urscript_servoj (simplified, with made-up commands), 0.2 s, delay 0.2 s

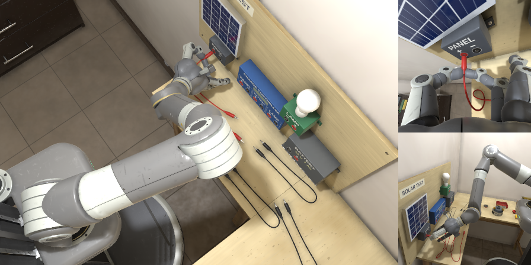R joints 19 63 43 125 13 -57 106, 624 278 122, 71 47 -52, 8 -79 -61, 0, tips 0 -13 157, 30 103 172, 0 7 159, -30 102 173. Torso joints 844. Base. Camera 272 -275 1388, 15 26 -95, 85 -52 0
servoj([0.3329, 1.1001, 0.7422, 2.1887, 0.2234, -0.9915, 1.8478])
rq_move(255)
set_thumb([0.000, -0.013, 0.157])
set_index([0.030, 0.103, 0.172])
set_middle([0.000, 0.007, 0.159])
set_ring([-0.030, 0.102, 0.173])
set_torso([0.844])
set_base([0.000, 0.000, 0.0000])

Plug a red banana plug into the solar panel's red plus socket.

servoj([0.3296, 1.1023, 0.7398, 2.1521, 0.2125, -0.9563, 1.8404])
set_thumb([0.000, 0.007, 0.143])
set_index([0.030, 0.095, 0.176])
set_middle([0.000, -0.022, 0.135])
set_ring([-0.030, 0.094, 0.176])
set_base([0.000, 0.000, 0.0004])
